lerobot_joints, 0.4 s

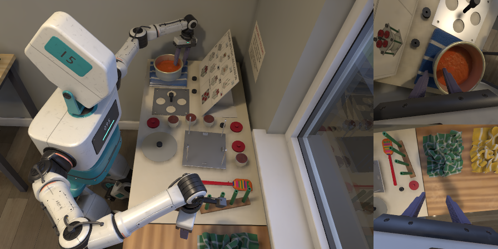R joints 115 37 -97 77 -72 103 -140, 520 -241 237, 0 0 -100, 0 -100 0, 68. L joints 78 91 -78 49 90 -103 -88, 230 729 67, -16 -15 -98, -70 -68 22, 46. Torso joints 252. Base. Camera 558 -571 1172, -12 61 -78, 97 25 5
{"right_j1.pos": 115.3, "right_j2.pos": 37.5, "right_j3.pos": -97.2, "right_j4.pos": 76.9, "right_j5.pos": -72.3, "right_j6.pos": 102.6, "right_j7.pos": -140.1, "right_grip.pos": 53, "left_j1.pos": 78.0, "left_j2.pos": 91.2, "left_j3.pos": -77.9, "left_j4.pos": 48.9, "left_j5.pos": 90.4, "left_j6.pos": -103.0, "left_j7.pos": -88.0, "left_grip.pos": 36, "t1.pos": 252.2, "forward.pos": 0.0, "left.pos": 0.0, "turn_left.pos": 0.0}

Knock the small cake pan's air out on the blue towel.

{"right_j1.pos": 115.3, "right_j2.pos": 37.4, "right_j3.pos": -97.2, "right_j4.pos": 76.8, "right_j5.pos": -72.3, "right_j6.pos": 102.6, "right_j7.pos": -140.1, "right_grip.pos": 53, "left_j1.pos": 78.0, "left_j2.pos": 91.2, "left_j3.pos": -77.8, "left_j4.pos": 48.9, "left_j5.pos": 90.3, "left_j6.pos": -103.1, "left_j7.pos": -87.9, "left_grip.pos": 5, "t1.pos": 252.2, "forward.pos": -0.2, "left.pos": 0.0, "turn_left.pos": 0.0}
